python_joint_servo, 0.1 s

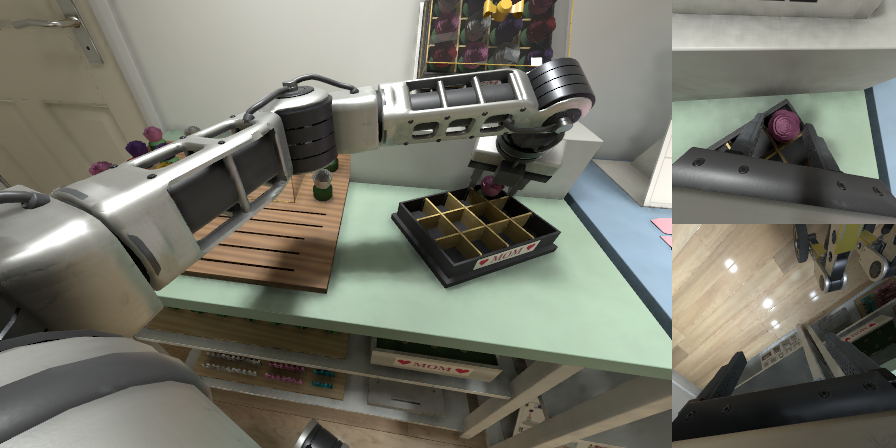R joints 133 105 -105 141 -75 115 -139, 220 -360 93, 0 0 -100, 0 100 0, 110. L joints 88 8 -82 67 -122 84 65, 617 22 63, 50 6 -87, 12 -99 0, 54. Torso joints 226. Base. Head 32 42. Camera 110 44 345, 62 39 -68, 53 -85 0
right.servo_j([2.326, 1.830, -1.837, 2.458, -1.307, 2.003, -2.429])
right.gripper.move(0.110)
left.servo_j([1.534, 0.139, -1.425, 1.170, -2.134, 1.464, 1.141])
left.gripper.move(0.054)
torso.move(0.226)
base.move(0.000, 0.000, 0.000)
head.move(0.561, 0.741)

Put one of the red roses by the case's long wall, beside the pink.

left.servo_j([1.559, 0.136, -1.412, 1.164, -2.118, 1.485, 1.129])
